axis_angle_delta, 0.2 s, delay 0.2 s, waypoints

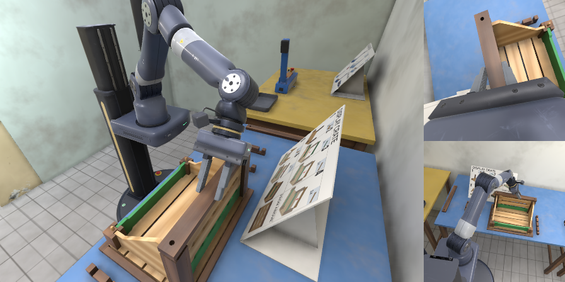R 576 -361 963, -1 -59 -80, -100 2 0, 35. Base. Camera 733 -621 1293, -41 72 -56, 88 48 -3

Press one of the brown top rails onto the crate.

position: 0.0 0.0 -0.6; rotation: 0.05 0.98 0.22 0.6; gripper: 0.0
base: 0.0 0.0 0.0
